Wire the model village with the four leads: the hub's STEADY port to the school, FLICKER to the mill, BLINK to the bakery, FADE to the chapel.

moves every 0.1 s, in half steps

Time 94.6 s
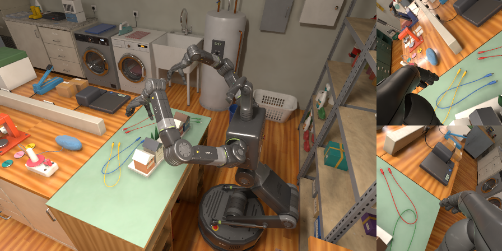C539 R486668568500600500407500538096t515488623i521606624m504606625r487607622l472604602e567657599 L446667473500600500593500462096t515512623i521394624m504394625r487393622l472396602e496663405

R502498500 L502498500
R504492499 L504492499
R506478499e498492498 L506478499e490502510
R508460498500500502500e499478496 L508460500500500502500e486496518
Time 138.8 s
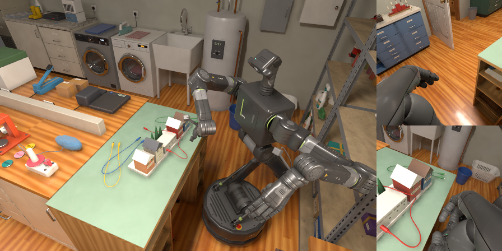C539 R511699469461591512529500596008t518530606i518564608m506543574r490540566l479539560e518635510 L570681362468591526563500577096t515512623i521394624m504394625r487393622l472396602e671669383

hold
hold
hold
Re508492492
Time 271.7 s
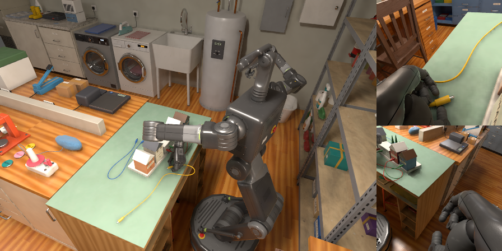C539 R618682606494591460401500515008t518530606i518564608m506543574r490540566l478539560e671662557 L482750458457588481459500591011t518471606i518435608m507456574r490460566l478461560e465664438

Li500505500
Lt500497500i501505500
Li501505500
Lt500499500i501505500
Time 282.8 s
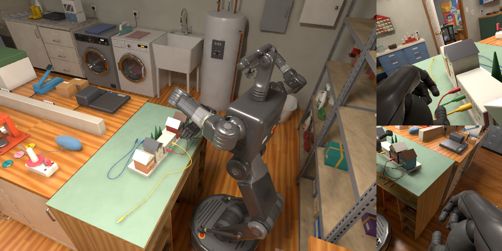C539 R618682607494591460401500515008t518530606i518564608m506543574r490540566l478539560e671662557 L497723494446583487540539583009t518470606i518436608m507456574r490459565l478460558e491645479

L502390465543502474500e427402414
L496398466543502474500e449384413
L498418474534502480500e475386426
L500448484522502487500e493424452
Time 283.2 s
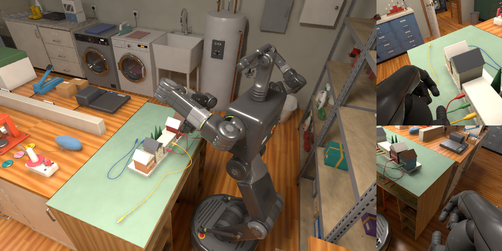C539 R617681606494592460401500515008t518530606i518564608m506543574r490540566l478539560e671662557 L499702489462591515546505588009t518470606i518436608m507456574r490459566l479460559e480623462

hold
L498494498
hold
hold
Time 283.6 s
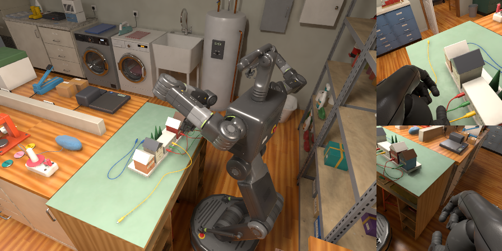C539 R618682607494591460401500515008t518530606i518564608m506543574r490540566l478539560e671662557 L499699488464591519547500588009t518470606i518436608m507456574r490459566l479460559e479619459

hold
hold
L493498489500494500500t500502500i500499500
L484496477500488500500
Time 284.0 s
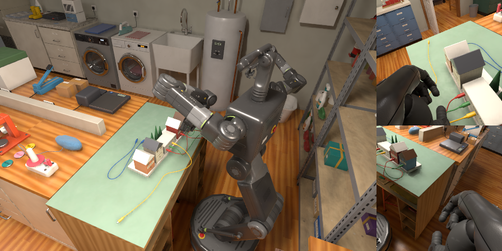C539 R618681606494592460401500515008t518530606i518564608m506543574r490540566l478539560e671662557 L499699488464591518546500589009t518470606i518436608m507456574r490459566l479460559e479619459

L466496457500480502500
L450496442500474502500e480476447
L433496429500470502500e481464433
L421494422500468502500e475472416
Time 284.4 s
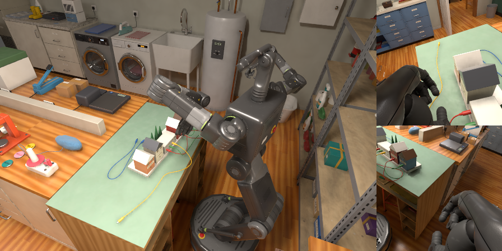C539 R618682606494591460401500515008t518530606i518564608m506543574r490540566l478539560e671662557 L490698477460591512530500595011t518472606i518435608m507456574r490459566l479460559e475615448

L412496421500468502500e466490403
L410500422500468502500e467502401
L409498424500468502500e474506403
L407498425500468502500e477518401
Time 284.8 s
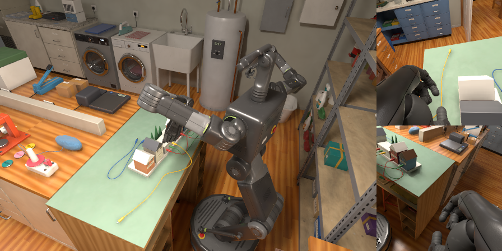C539 R618681606494592460401500515008t518530606i518564608m506543574r490540566l478539560e671662557 L472698461458591504508500600011t518472606i518435608m507456574r490459566l479460559e468615428

L407498423498468502500e482522402
L408500420498468502500e489522408
L416498419498468502500e497514416
L425500414498466502500e501516422
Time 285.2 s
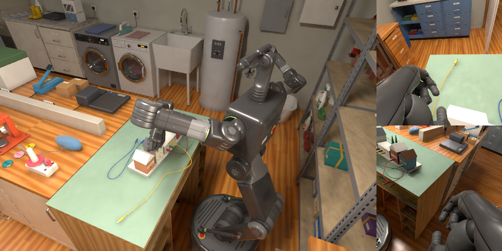C539 R618681606494591460401500515008t518530606i518564608m506543574r490540566l478539560e671662557 L453698445457590494485500599011t518472606i518435608m507456574r490459566l479460559e466619408

L442498407498466502500e507514421
L456498397498464502500
L467500393498462502500
L474500387499460504500
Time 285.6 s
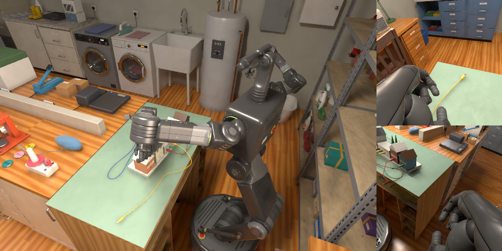C539 R618682607494591460401500515008t518530606i518564608m506543574r490540566l478539560e671662557 L445698427459590484464500593011t518472606i518435608m507456574r490459566l479460559e468623391

L478500384498460502500e526540406
L478500386498460502500e530556405
L478506392498462502500
L479516400498464502500
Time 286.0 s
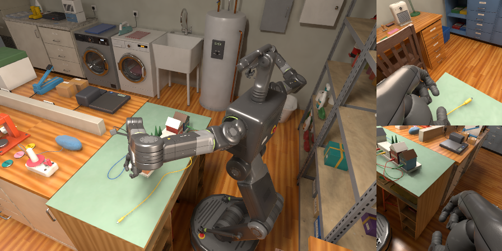C539 R618681606494592460401500515008t518530606i518564608m506543574r490540566l478539560e671662557 L440698401465589472437500578011t518472606i518435608m507456574r490459566l479460559e474633372

L480534420498472502500
L482554440498478500500e508536480
L483574461498486500500e497538497
L484586473498490500500e489542507
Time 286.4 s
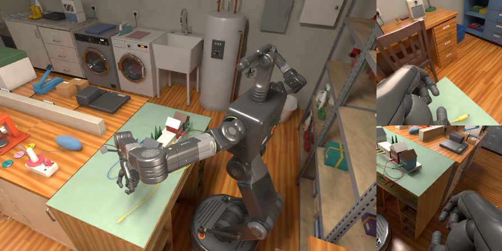C539 R618681606494592460401500515008t518530606i518564608m506543574r490540566l478539560e671662557 L436708388469589466425500566011t518472606i518435608m507456574r490459566l479460559e476640367

L483592479498492500500e485538516
L485590481500492502500e482532520
Re500500500 L486584483500494502500e484530522
L488572484500494502500
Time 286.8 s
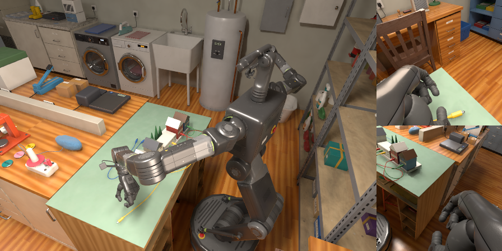C539 R618681606494592460401500515008t518530606i518564608m506543574r490540566l478539560e671662557 L434727383471588463421500562011t518472606i518435608m507456574r490459566l479460559e472647371

L491554488
L494534493502498500500
L497514497
hold
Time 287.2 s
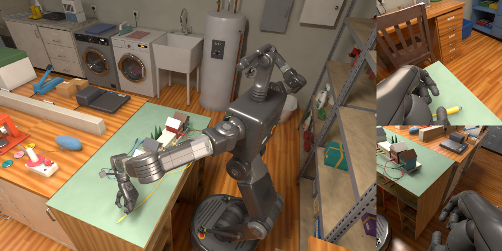C539 R617681606494592460401500515008t518530606i518564608m506543574r490540566l478539560e671662557 L432735382472588462420500560011t518472606i518435608m507456574r490459566l479460559e471650374

L500500500500500500500
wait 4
L498500500
hold
hold
hold
L497510497
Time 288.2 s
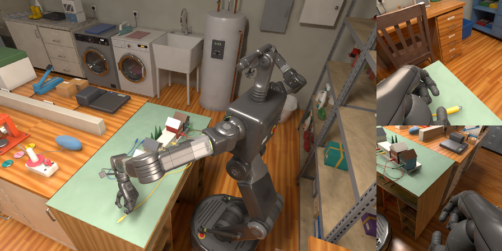C539 R618681606494592460401500515008t518530606i518564608m506543574r490540566l478539560e671662557 L432735382472588462420500560011t518472606i518435608m507456574r490459566l479460559e471650374

L494522493500504500500
L491536490500506500500e499520504
L489544488500508500500e497528507
L491544486500506500500e496526509
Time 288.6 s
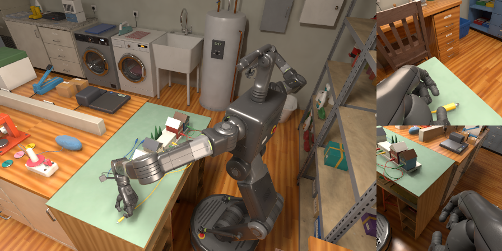C539 R618682606494592460401500515008t518530606i518564608m506543574r490540566l478539560e671662557 L431742380471588463422500563011t518472606i518435608m507456574r490459566l479460559e470653376

L493540487500506500500
L496532493
L498526498
L498518500
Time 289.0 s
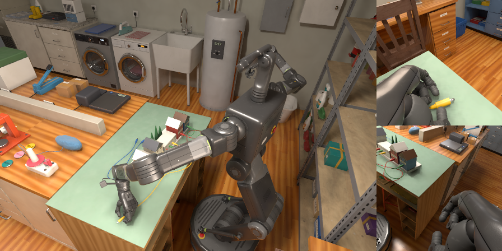C539 R618681606494592460401500515008t518530606i518564608m506543574r490540566l478539560e671662557 L430749378470588464424500565011t518472606i518435608m507456574r490459566l479460559e469657378

L500512500
L500506500
hold
Li500499500
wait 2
Lt499495500i500505500
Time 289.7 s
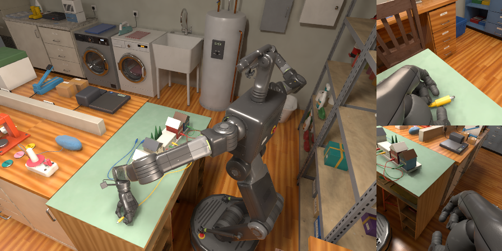C539 R618681606494592460401500515008t518530606i518564608m506543574r490540566l478539560e671662557 L430750378470588464424500565011t518472606i518435608m507456574r490459566l479460559e469657379

hold
Lt500496500
Lt500498500i501505500
Li501505500
